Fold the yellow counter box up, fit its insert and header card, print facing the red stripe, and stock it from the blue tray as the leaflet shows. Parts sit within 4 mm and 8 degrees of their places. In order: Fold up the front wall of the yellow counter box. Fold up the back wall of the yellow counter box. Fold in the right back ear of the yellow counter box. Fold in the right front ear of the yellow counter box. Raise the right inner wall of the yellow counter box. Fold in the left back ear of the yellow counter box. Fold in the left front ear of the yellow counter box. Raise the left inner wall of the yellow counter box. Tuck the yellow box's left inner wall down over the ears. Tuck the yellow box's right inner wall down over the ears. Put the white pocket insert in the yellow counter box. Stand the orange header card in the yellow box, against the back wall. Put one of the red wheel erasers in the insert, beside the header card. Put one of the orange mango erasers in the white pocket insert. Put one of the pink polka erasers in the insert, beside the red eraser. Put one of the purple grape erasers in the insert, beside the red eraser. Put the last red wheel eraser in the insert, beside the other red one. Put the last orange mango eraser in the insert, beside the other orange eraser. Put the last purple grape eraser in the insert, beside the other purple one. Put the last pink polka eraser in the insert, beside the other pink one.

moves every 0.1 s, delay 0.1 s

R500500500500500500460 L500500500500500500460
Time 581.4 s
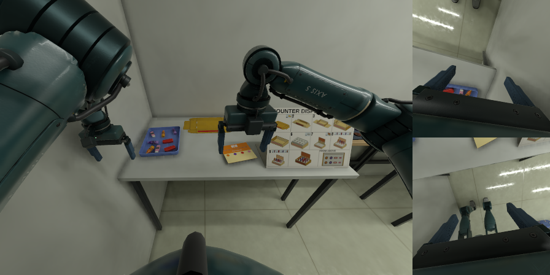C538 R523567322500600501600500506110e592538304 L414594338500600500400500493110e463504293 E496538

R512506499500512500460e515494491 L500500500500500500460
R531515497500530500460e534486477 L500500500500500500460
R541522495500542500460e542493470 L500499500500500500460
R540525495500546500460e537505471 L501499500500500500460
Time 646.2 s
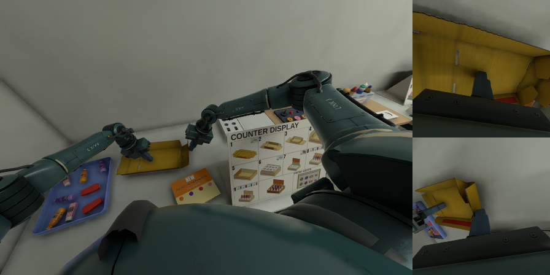C547 R479629352457590495589544511000e565545333 L431643344534594505593466511000e402567271 E476547

hold
R506522502500500494500
R511540503501500488500
R507537502502500481500
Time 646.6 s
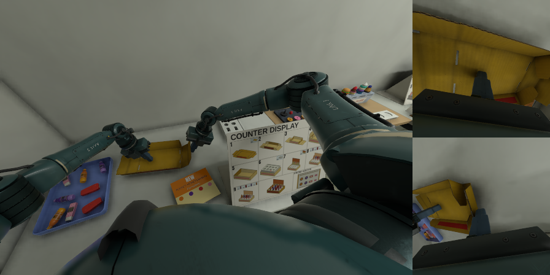C547 R481637353464593496593536511000e561548333 L431643344534594505593466511000e402567271 E476547

R499520501503500478500
R493508500502500484500
R490505499
R490503499498499506500
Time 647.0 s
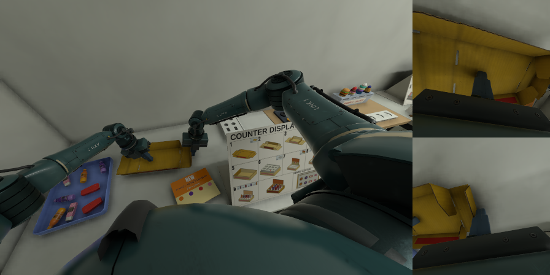C547 R480639353485599499598516512000e549546335 L431644344534594505593466511000e402567272 E476547

R486498499497500516500e517505499
R483493498497500516500
R479490498498500511500
R480492498499500506500
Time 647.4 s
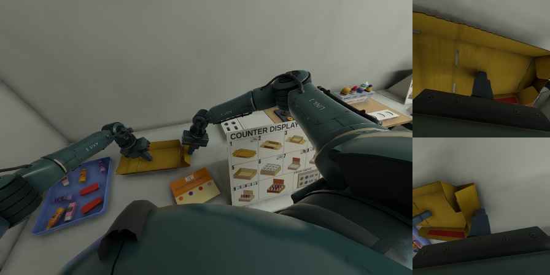C547 R476636352468595496594533511000e555546334 L431643344534594505593466511000e402567271 E476547

R479494498499500506500
R477498497499500506500
R476501497499500505500
R484502499499500503500
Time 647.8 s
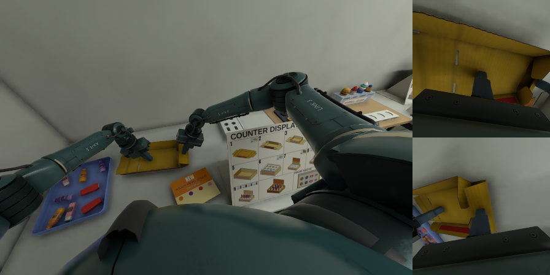C547 R468634351461592496591539511000e551548334 L431643344534594505593466511000e402567271 E476547

hold
R499501501
hold
R501501501
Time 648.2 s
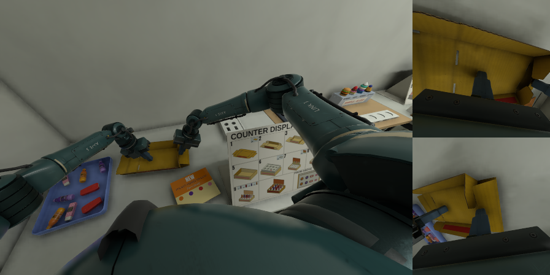C547 R466634351460592495591540511000e551548334 L431643344534594505593466511000e402567271 E476547

R509496503
R519491504
R527493505500500497500
R530501505501499492500
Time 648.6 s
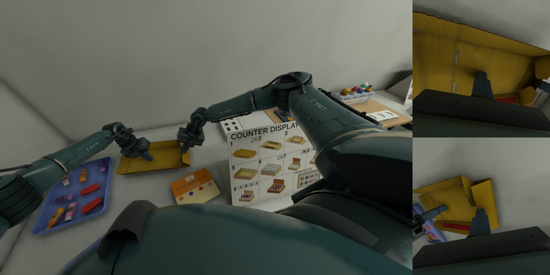C547 R473631352461592496591539511000e557546334 L431643344534594505593466511000e402567271 E476547

R528511505502499484500
R524520504502500480500
R515520503501500485500
R506516502
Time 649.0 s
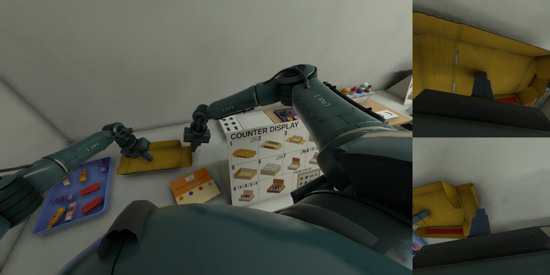C547 R483633353481598499597520512000e555542335 L431643344534594505593466511000e402567272 E476547

R500515501
hold
hold
hold
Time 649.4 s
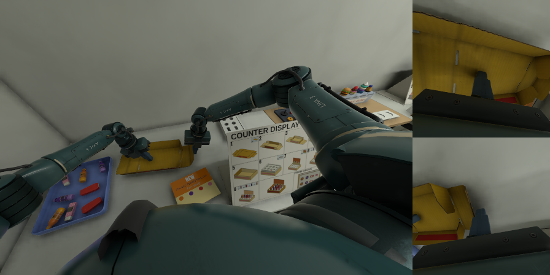C547 R483636353482598498598518512000e553544335 L431643344534594505593466511000e402567271 E476547

R499500501
hold
hold
hold
R497512501501500492500
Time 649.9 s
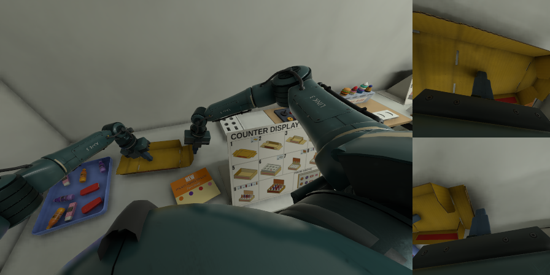C547 R483636353482598498598518512000e554544335 L431643344534594505593466511000e402567271 E476547

R494522500502500485500
R490518499501500488500e462506499
R490514499
R493513499499500502500
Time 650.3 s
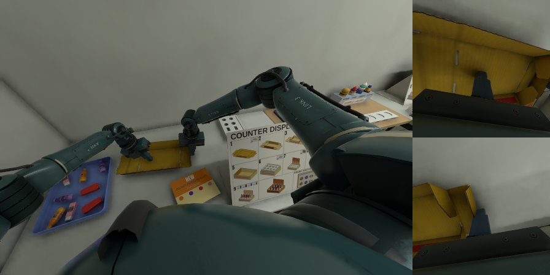C547 R480639353496600500599504513000e543544335 L431643344534594505593466511000e402567272 E476547

R493511499498500508500
R492508499497500512500
R490505499497500514500
R487501498497500517500
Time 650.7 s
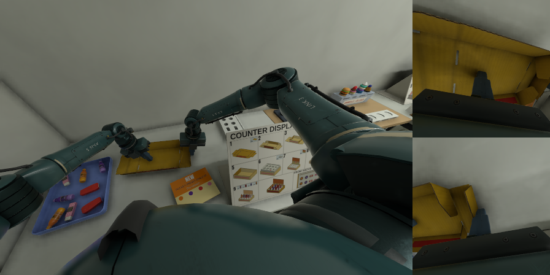C547 R479639353485599499598515512000e546545335 L431643344533594505594466511000e401567271 E476547

R488497498497501518500
R489492498497501514500
R489492499498500508500
R486493499499500504500
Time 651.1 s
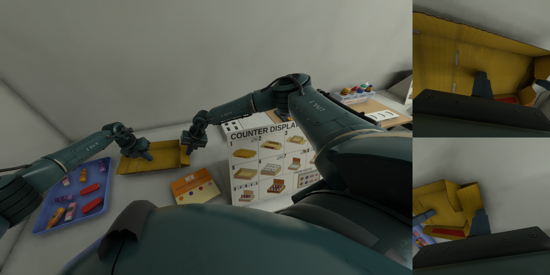C547 R474636352464593496592537511000e555548334 L431643344534594505593466511000e402567271 E476547

R484495499499500503500
R482498499499500503500
R482501499
R487502499500500501500
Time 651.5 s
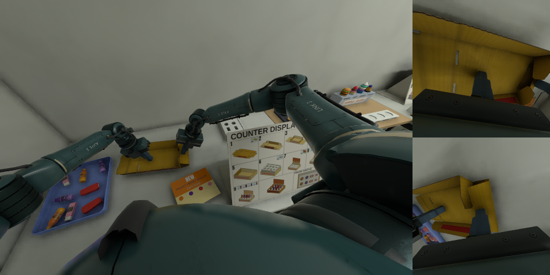C547 R467634351460592495591540511000e552549334 L431643344534594505593466511000e402567271 E476547

hold
hold
hold
hold
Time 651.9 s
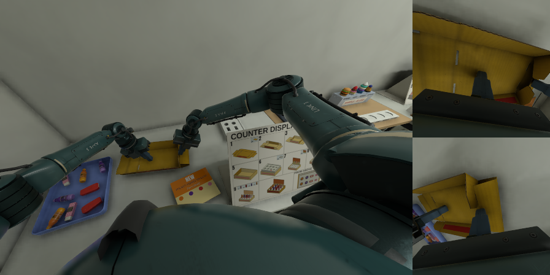C547 R466634351460591495591540511000e551549334 L431643344534594505593466511000e402567271 E476547

hold
R500502502
hold
R500502502
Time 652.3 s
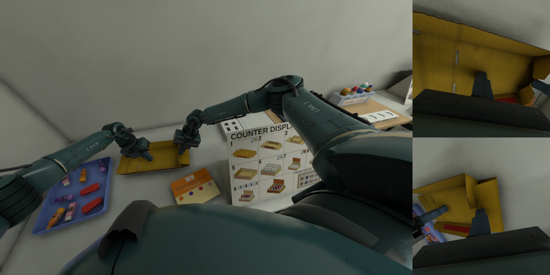C547 R466634351460591495591540511000e551549334 L431643344534594505593466511000e402567271 E476547

hold
hold
hold
R505487502500500498500
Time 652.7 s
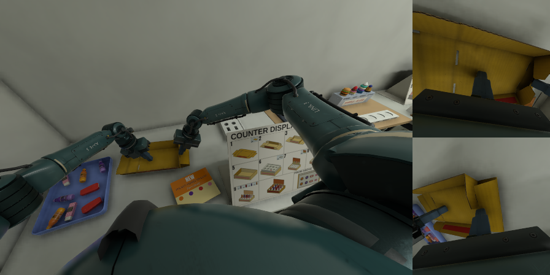C547 R466634351460591495591540511000e551549334 L431643344534594505593466511000e402567271 E476547

R512473503500500496540
R520469504501500494540e515473501
R525477504501500492540e513475500
R523490504500499494533
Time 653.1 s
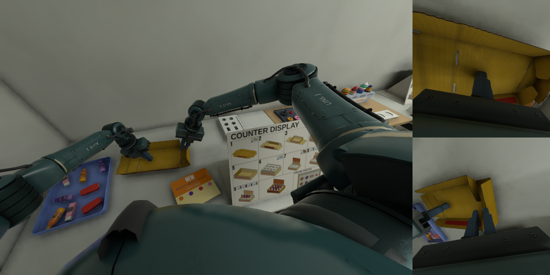C547 R474623352467594497594533511020e557540335 L431643344534594505593466511000e402567271 E476547

R518503503
R515508503
R512509503
R504515502
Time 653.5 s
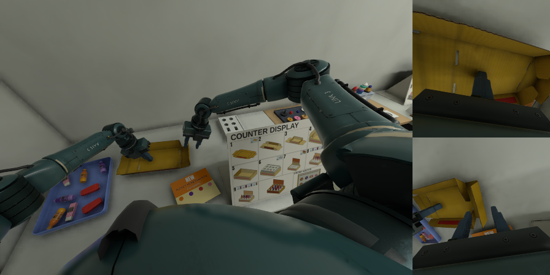C547 R481625353469595496594531512044e562540334 L431643344534594505593466511000e402567271 E476547

R496522500
R493523500
R494519500
R496511501
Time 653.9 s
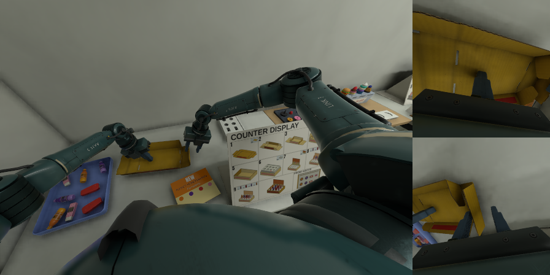C547 R480632352469595496594531512044e559544334 L431643344534594505593466511000e402567271 E476547

R498505501
hold
hold
R497500501501500490497
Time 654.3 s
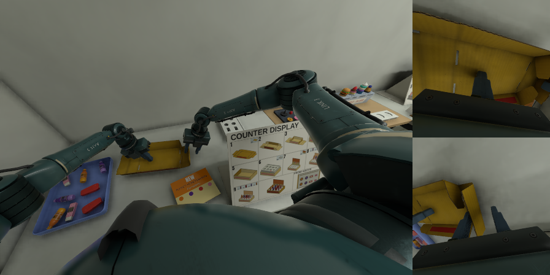C547 R479634352469595496594531512044e557546334 L431643344534594505593466511000e402567271 E476547

R494499501502500482500
R494498501502500486497
hold
R501501501500500499497
